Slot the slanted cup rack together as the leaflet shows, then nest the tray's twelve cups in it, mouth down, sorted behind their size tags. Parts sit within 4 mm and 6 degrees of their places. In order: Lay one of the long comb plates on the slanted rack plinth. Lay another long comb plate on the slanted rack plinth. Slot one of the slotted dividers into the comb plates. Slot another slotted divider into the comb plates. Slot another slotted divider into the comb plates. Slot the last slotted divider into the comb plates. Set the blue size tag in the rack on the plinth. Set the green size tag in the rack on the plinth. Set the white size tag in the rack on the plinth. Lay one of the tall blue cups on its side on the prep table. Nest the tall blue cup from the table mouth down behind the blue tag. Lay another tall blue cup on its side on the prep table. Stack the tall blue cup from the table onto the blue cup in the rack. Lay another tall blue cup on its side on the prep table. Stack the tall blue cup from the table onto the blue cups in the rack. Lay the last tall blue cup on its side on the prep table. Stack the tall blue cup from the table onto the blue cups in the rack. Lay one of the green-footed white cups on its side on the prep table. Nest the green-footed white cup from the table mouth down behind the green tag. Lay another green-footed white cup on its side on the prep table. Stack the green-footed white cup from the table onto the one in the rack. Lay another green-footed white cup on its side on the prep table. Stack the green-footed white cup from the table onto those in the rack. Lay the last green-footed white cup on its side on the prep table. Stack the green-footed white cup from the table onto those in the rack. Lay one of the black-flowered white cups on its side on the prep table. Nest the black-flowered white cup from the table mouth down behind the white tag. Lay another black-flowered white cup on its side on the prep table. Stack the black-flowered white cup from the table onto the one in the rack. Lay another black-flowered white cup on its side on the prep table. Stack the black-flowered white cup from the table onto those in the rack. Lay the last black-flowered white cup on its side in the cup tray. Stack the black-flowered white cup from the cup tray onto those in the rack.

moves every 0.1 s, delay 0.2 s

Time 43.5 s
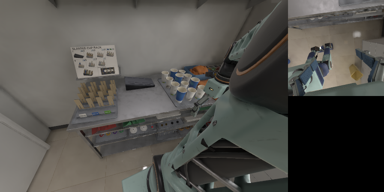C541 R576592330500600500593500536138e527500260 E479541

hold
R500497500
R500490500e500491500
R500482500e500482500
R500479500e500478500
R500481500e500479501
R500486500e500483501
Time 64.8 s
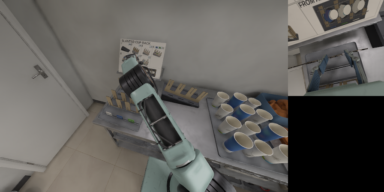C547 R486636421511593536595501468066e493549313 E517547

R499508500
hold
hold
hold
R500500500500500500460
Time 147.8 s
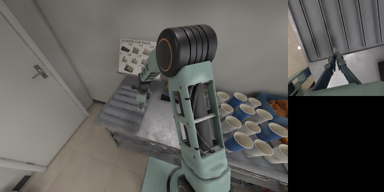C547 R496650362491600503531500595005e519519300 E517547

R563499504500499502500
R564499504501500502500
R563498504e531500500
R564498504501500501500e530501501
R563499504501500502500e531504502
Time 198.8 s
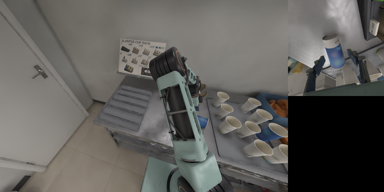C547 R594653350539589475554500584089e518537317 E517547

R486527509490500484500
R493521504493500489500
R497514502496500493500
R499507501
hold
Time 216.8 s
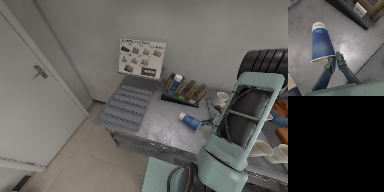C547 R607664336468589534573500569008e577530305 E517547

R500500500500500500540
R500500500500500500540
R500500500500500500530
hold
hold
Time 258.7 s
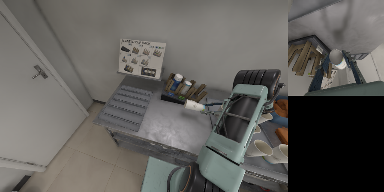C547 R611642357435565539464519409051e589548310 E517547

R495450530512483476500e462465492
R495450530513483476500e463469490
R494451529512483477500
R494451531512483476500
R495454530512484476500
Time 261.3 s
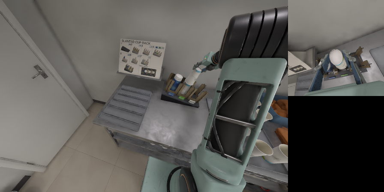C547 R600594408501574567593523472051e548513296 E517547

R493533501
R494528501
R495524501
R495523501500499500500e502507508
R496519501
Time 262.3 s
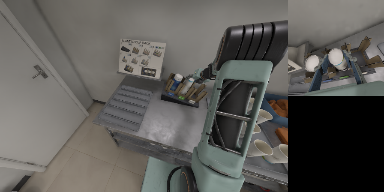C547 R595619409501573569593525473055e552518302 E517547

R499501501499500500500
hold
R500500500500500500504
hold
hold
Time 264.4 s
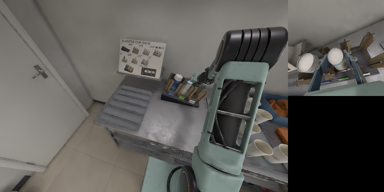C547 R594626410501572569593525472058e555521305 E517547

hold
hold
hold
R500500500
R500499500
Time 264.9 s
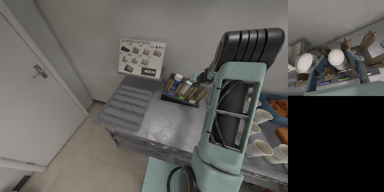C547 R594627410501573569593525472083e554521305 E517547

R501493499
R503485498
R507474497
R511466495500498499500
R519470490497494496500
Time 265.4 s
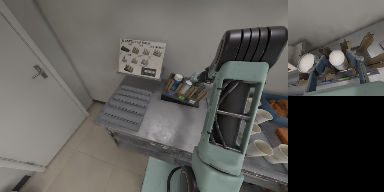C547 R594624410501573569593525472083e554520304 E517547

R527480485492490492500
R537493479487485488500
R545501474484480484500
R549506471482479483500e513515516
R548506471482479484500e513517516
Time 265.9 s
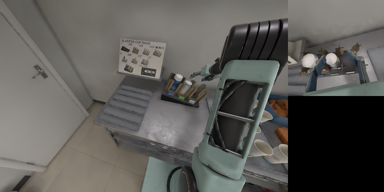C547 R606611403500579561598512485083e554517301 E517547

R548506471482479483500e514517514
R548506471483479483500e515517512
R548506471483479483500e514517511
R548506471483478483500e513516510
R548505471483478483500
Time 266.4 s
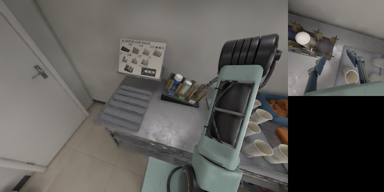C547 R632615388509594534595482526083e562526308 E517547

R548505471483479483500
R549505471482479482500
R549505472482479482500
R549505473483479483500
R550505473483479483500e505510506
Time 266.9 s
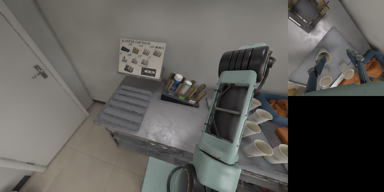C547 R659618372530595510567471569083e569534312 E517547

R551504475483478482500e504511507
R551505477483478482500
R552505479484480483500
R551504482485481484500
R539502489489485488500
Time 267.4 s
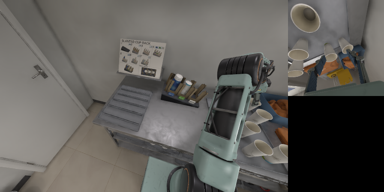C547 R686620358557582499525484595083e573540314 E517547

R526502494493490492500
R512501499497496495500
hold
hold
hold
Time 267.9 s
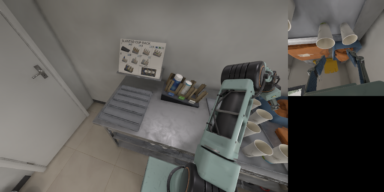C547 R704622352571570500501500600083e579545315 E517547

R501504500500500500460
R501509500500500500460
R502517500501500500460
R503523500501500500460
R504526500500500500464
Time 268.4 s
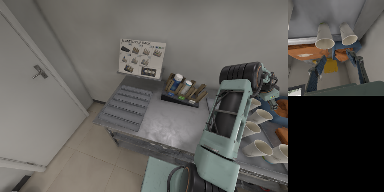C547 R704623352572569500501500600075e579546316 E517547

R504525501
R505523501
R505521500
R504515500
R502509500
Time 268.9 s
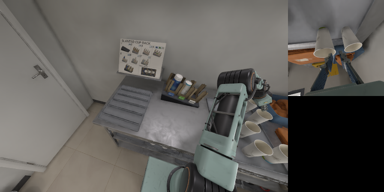C547 R706636352572569500501499600027e583554318 E517547

R501504500
hold
hold
hold
R499500500500500500473
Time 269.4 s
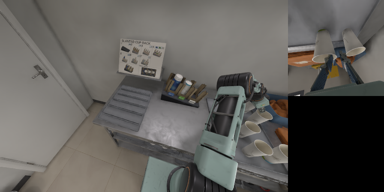C547 R708641352572569500501499600027e584557318 E517547

hold
hold
hold
hold
hold
hold
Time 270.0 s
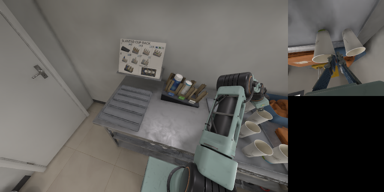C547 R707641352572569500501499600005e584557318 E517547

hold
R499495500
R497487500501500501500e497491498
R490475499502501505500e496478492
R480463497503503510500
R469456495504505514500
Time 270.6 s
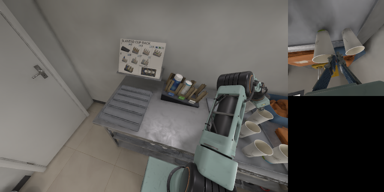C547 R707639352572570500501499600005e583555318 E517547

R462454495505505518500
R457454496505506521500
R455458496505507522500
R450468496506507524500
R444480496507508527500
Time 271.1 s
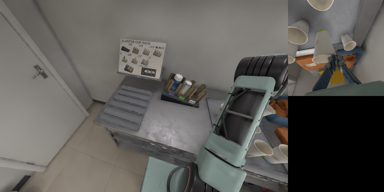C547 R690616350551586502510492599005e581534306 E517547

R443498496508509528500e505491485
R443516497508508529500e507496489
R447531497507507527500
R452540497506507524500
R455546497506507522500
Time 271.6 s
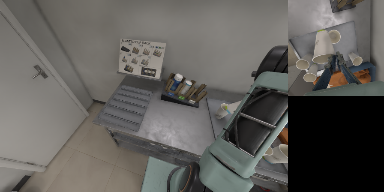C547 R661609348508599510528488595005e581526297 E517547

R456549498506506521500
R457550497506506521500
R459550497506506521500
R461550498505506519500e521521502
R465549498504505517500e521525504
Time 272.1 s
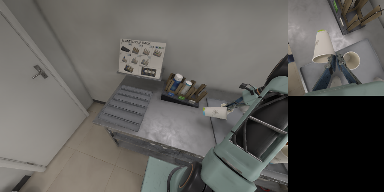C547 R637633347471593522543492590005e588529294 E517547

R473544499504504513500e520525504
R483539498503503508500
R492529499501502504500
R497517499
R499508500
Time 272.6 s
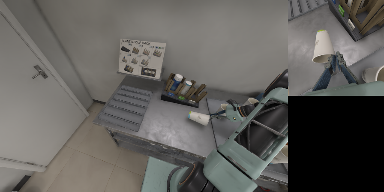C547 R621658346449580532552499585005e599542295 E517547

R500503500
hold
hold
hold
R500499500500500500540
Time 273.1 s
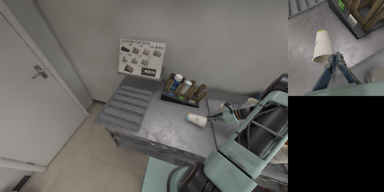C547 R620663346448579533553500585005e601545296 E517547

R500500500500500500540
R500500500500500500540
R500500500500500500540
R500500500500500500540
R500500500500500500540
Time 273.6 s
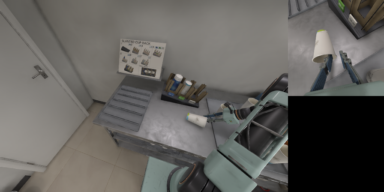C547 R620663346448579533553500585037e601545296 E517547

R500500500500500500530
hold
hold
hold
R503498498499500498500
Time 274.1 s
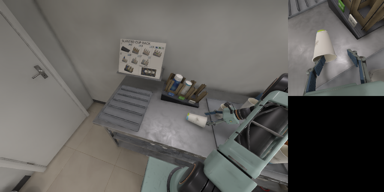C547 R620663346448579533553500585088e601545296 E517547

R508496495497500494500
R511489491493500488500
R513480486489499482500
R505470485486499478500
R490465486485500477500
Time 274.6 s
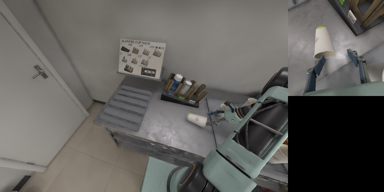C547 R623660343458587527553499585088e597540296 E517547

R473470493486500477500
R462484502487500479500e427473509
R459499510486500479500
R460509516485499479500
R462513519485499477500
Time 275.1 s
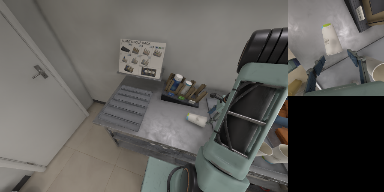C547 R613647340497600504552498585088e565519299 E517547

R465515520485500476500
R467516520485500475500e416549535
R469519519484499475500e418563531
R474523516485499476500
R482526511487499479500
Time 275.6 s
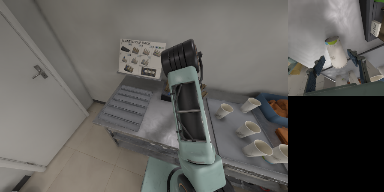C547 R593654349538590478551499586088e525531315 E517547

R489525506490499483500
R494519504494499488500
R497512502497500493500
hold
hold
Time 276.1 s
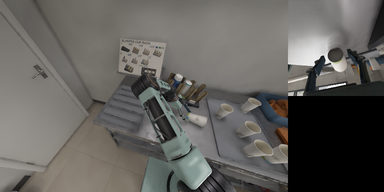C547 R586666353564568463550499586088e501563323 E517547

hold
hold
R500500500500500500462
hold
hold
hold
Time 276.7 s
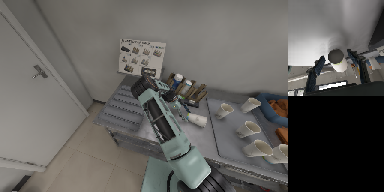C547 R586667353564567463551499586088e500566324 E517547

hold
hold
hold
hold
R500497501500500501500
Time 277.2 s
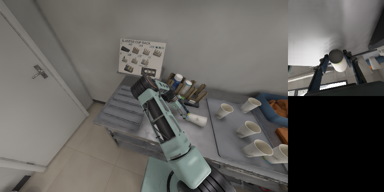C547 R586667354565567463551499586057e500566324 E517547

R501489502502501501500
R502477506506504503500
R503465512511508506500
R505456518516512508500e522455491
R507452522520515510500e526453488
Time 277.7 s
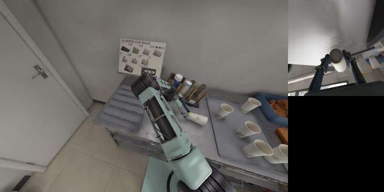C547 R586662355562569464553497585052e501561323 E517547

R507451525523516512500e530453485
R507451526523516512500
R507451526523516511500
R507451526523516511500
R507451526523516512500
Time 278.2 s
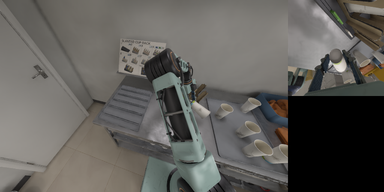C547 R589636367539590481575481563051e515536316 E517547

R507450526523516512500e523474480
R507451526522516512500
R507450527523516511500
R508453526523516511500
R507457526523516512500
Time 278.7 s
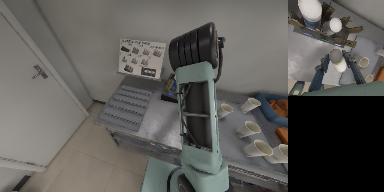C547 R593609382517598513594480528051e529520305 E517547

R507465527523516512500
R508474527524516511500
R508481526523516511500e507492487
R507485525523515511500e507494490
R506493524521514510500
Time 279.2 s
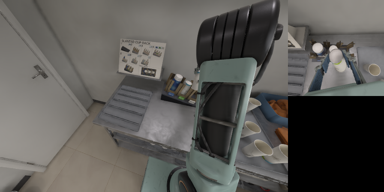C547 R597588396506586550600497493051e537512294 E517547

R506505518517511508500
R504515511511508505500
R502520505506504502500
R500517501
R500509500500500500500
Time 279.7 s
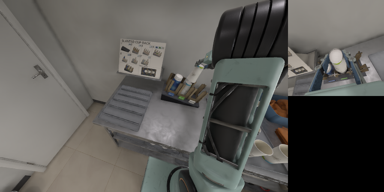C547 R600586407507566574594520473051e541510292 E517547

hold
hold
hold
R499502500
R498505499
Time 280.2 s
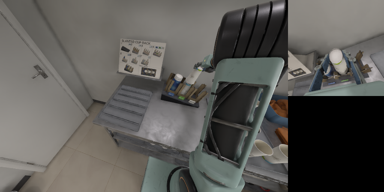C547 R600591407508565575594521472051e542511293 E517547

R497513499501500501500
R495521500
R494530502
R493533502
R493532501
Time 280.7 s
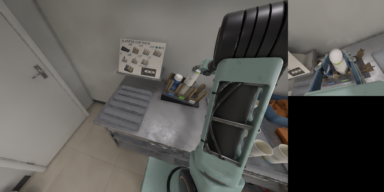C547 R599598407507565576594522472051e543511294 E517547

R495527501e498509513
R495523501
R495521502
R495521501
R496520501
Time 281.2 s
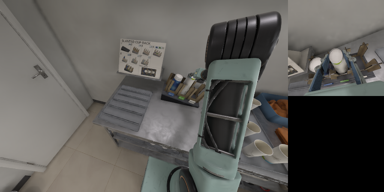C547 R596612408507564576594522472053e544516300 E517547

R496517501
R497513501499500500494
R498509501
hold
hold
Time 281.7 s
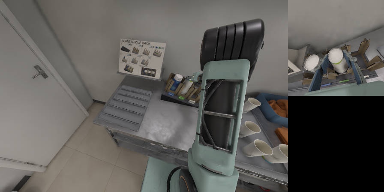C547 R595619408508564576594522472056e543518304 E517547

R499503501
R499502501500500500504
hold
hold
hold
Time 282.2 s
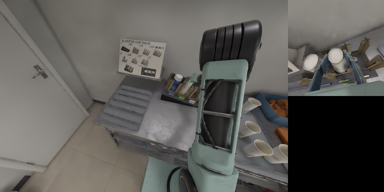C547 R594620408508565576594522472056e543519304 E517547

R500500501
R500500502
R500503502
R499507503
R498512503
R497517503
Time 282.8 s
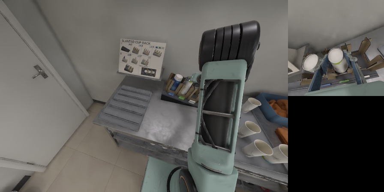C547 R594621409508565576594522472057e543519305 E517547

R497519503
R497517503
R497513502498500501490
hold
hold
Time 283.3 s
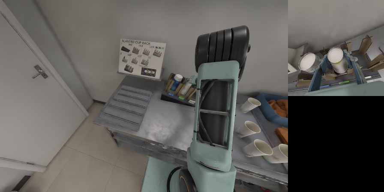C547 R594625410508564576593522472059e543522308 E517547

hold
hold
hold
R498507501499499500524
hold
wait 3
